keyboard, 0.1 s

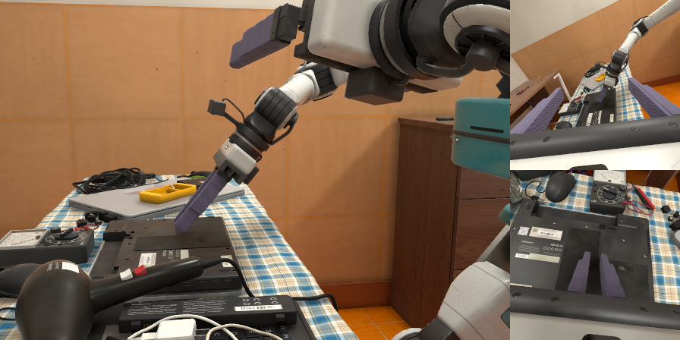R -127 234 829, -63 77 -10, -16 0 99, 20. L 48 -17 521, -37 12 92, 91 23 34, 128. Camera 293, 0 17 99, 100 0 0

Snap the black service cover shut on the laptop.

R> d1 f3 w2
